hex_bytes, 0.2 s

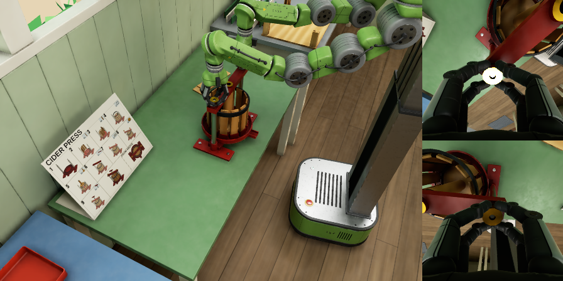R 139 933 1320, 0 100 0, 34 0 94, 3, tips 20 -9 144, 18 11 144, -18 7 143, -18 -8 143. L 15 931 1079, 0 100 0, 96 0 28, 6, tips 19 11 145, 18 -11 145, -18 -10 145, -18 11 145. Base. Camera 1228, 0 73 68, 100 0 0

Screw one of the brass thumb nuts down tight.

8007F980A7FC7FAC29FFF8037FC8148008148228008228248007E482480180180D7E37FACADFFF8008008008007F18018007F480080D802802800800800
